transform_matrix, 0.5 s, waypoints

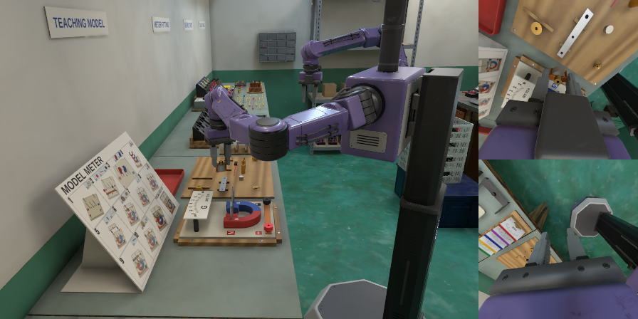R 421 -245 244, 0 0 -100, -97 -22 0, 35. L 480 334 127, 1 0 -100, -57 -83 0, 36. Base. Camera -219 1217 558, 54 -77 -35, -82 -57 -2
right matrix: 0.224 -0.975 0.001 0.421 -0.975 -0.224 0.004 -0.245 -0.003 -0.002 -1.000 0.244; gripper: 0.035
left matrix: 0.825 -0.565 0.010 0.480 -0.565 -0.825 -0.003 0.334 0.010 -0.003 -1.000 0.127; gripper: 0.036
base: 0.000 0.000 0.000

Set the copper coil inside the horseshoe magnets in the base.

right matrix: 0.224 -0.974 0.001 0.420 -0.974 -0.224 0.004 -0.245 -0.003 -0.002 -1.000 0.244
left matrix: 0.838 -0.545 0.002 0.347 -0.545 -0.838 -0.002 0.456 0.003 0.000 -1.000 0.138; gripper: 0.000
